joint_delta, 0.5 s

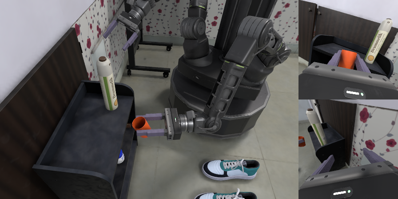R joints 15 -36 -23 143 41 13 83, 415 -430 561, 86 -11 -50, 1 -97 23, 110. L joints -31 59 -32 100 -40 -72 -150, 680 -83 456, 64 -76 1, -76 -64 9, 51. Torso joints 9. Camera 1013 201 1027, -57 -41 -71, -58 81 0

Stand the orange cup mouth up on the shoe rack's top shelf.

R500500500500500500500500 L570650559197552455506495
